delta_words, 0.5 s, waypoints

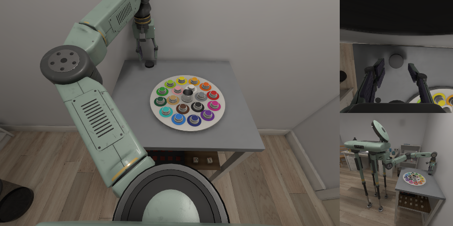R -104 364 624, 0 99 10, 100 -1 2, 59. Base. Head 1 53. Camera 1225, 0 80 60, 100 0 0

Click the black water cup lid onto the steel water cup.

R down 34 away 2 tipaway 1 B500500500 E499500
